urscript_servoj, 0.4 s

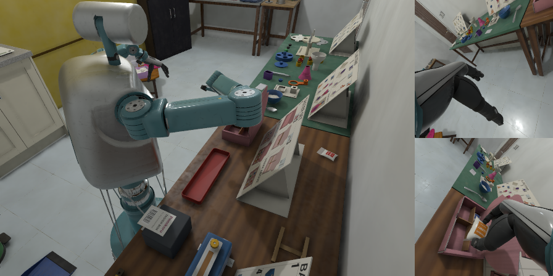R joints 105 33 -104 115 51 -71 78, 517 -90 148, 6 -7 -100, 97 23 4, 26, tips 15 16 124, 15 69 125, 7 44 71. L joints -37 57 54 133 66 -73 15, 348 448 138, 0 0 -100, -100 0 0, 96, tips 15 12 123, 21 -106 124, 4 -106 125. Torso joints 289. Base. Camera -34 -829 772, 37 67 -65, 87 -50 -2
servoj([1.8408, 0.5751, -1.8159, 2.0082, 0.8934, -1.2317, 1.3593]) # right
rq_move(187) # right
set_thumb([0.015, 0.016, 0.124]) # right
set_index([0.015, 0.069, 0.125]) # right
set_middle([0.007, 0.044, 0.071]) # right
servoj([-0.6371, 0.9872, 0.9453, 2.3250, 1.1516, -1.2716, 0.2601]) # left
rq_move(0) # left
set_thumb([0.015, 0.012, 0.123]) # left
set_index([0.021, -0.106, 0.124]) # left
set_middle([0.004, -0.106, 0.125]) # left
set_torso([0.289])
set_base([0.000, 0.000, 0.0000])

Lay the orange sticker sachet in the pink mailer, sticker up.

servoj([1.6863, 0.4895, -1.8681, 1.9108, 0.7017, -1.2215, 1.4644]) # right
rq_move(197) # right
set_thumb([0.016, 0.018, 0.125]) # right
set_index([0.015, 0.067, 0.124]) # right
servoj([-0.6383, 0.9850, 0.9415, 2.3232, 1.1498, -1.2676, 0.2578]) # left
set_torso([0.290])
